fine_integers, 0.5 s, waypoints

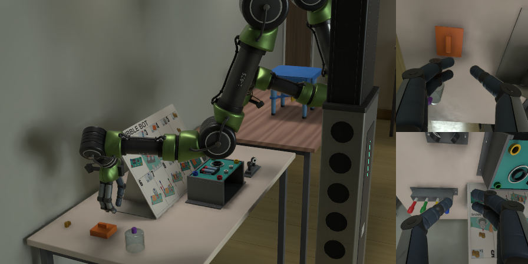R 339 -200 954, 30 4 -95, -14 99 0, 30, tips 0 -24 146, 12 23 146, -12 23 146. L 503 349 846, -1 -1 -100, 3 -100 1, 26, tips 0 22 146, 12 -21 147, -12 -21 147. Base. Camera -384 1571 1579, 42 -85 -32, -90 -43 -2
33891,-20046,95365,-2037,28305,270,3023,0,-2424,14555,1151,2309,14647,-1152,2309,14640,50275,34896,84613,31349,441,-152,2554,0,2177,14558,1152,-2062,14658,-1151,-2111,14651,0,0,0

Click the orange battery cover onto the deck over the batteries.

33877,-20040,95361,-2036,28305,269,3013,0,-2429,14551,1152,2261,14673,-1151,2309,14673,52867,37832,82588,31415,492,-109,2548,0,2185,14554,1152,-2073,14653,-1151,-2122,14645,2,14,3
